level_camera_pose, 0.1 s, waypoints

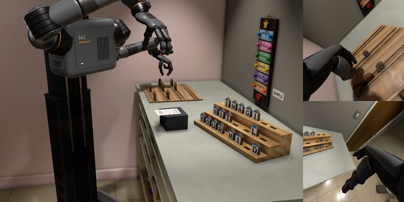R 15 160 1125, 0 100 0, 76 0 -65, 96, tips 17 -13 122, 29 106 123, 6 107 125, -18 107 121. L 93 466 2083, 0 100 -1, -100 0 4, 21, tips 16 -28 124, 25 -66 125, 6 -65 125, -13 -40 67. Base. Camera 1400, 0 30 95, 100 1 0
R504540531500600500576500435096t500500500i500500500m500500500r500500500 L523616771500600499400500504021t500500500i500500500m500500500r500500500 B500500500

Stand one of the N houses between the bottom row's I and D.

L520618777500600500400500497021t500499500m500501500
